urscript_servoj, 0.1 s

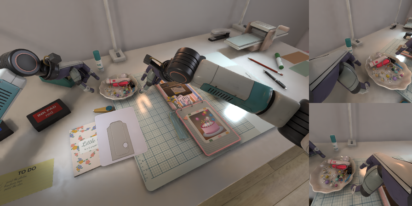R joints 59 39 -58 107 37 -60 83, 619 -43 788, 11 57 -82, 98 -18 0, 33, tips 15 11 122, 15 83 123, 7 36 87, -8 31 78, -18 32 71. L joints 51 35 -30 86 69 -64 23, 653 143 789, -11 -57 -82, -98 18 0, 34, tips 15 -11 122, 16 -84 123, 6 -36 87, -8 -31 78, -18 -32 71. Torso joints 257. Camera 164 -13 1162, 68 -11 -73, -16 -99 0
servoj([1.0382, 0.6741, -1.0036, 1.8667, 0.6372, -1.0397, 1.4477]) # right
rq_move(164) # right
set_thumb([0.015, 0.011, 0.122]) # right
set_index([0.015, 0.083, 0.123]) # right
set_middle([0.007, 0.036, 0.087]) # right
set_ring([-0.008, 0.031, 0.078]) # right
set_little([-0.018, 0.032, 0.071]) # right
servoj([0.8947, 0.6164, -0.5223, 1.5095, 1.2034, -1.1190, 0.4077]) # left
rq_move(163) # left
set_thumb([0.015, -0.011, 0.122]) # left
set_index([0.016, -0.084, 0.123]) # left
set_middle([0.006, -0.036, 0.087]) # left
set_ring([-0.008, -0.031, 0.078]) # left
set_little([-0.018, -0.032, 0.071]) # left
set_torso([0.257])

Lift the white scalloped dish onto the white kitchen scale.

servoj([1.0241, 0.6484, -1.0120, 1.8456, 0.6054, -1.0276, 1.4552]) # right
set_index([0.015, 0.084, 0.123]) # right
set_middle([0.006, 0.036, 0.087]) # right
servoj([0.8738, 0.6046, -0.5316, 1.5192, 1.1775, -1.0963, 0.4216]) # left
set_index([0.015, -0.084, 0.123]) # left
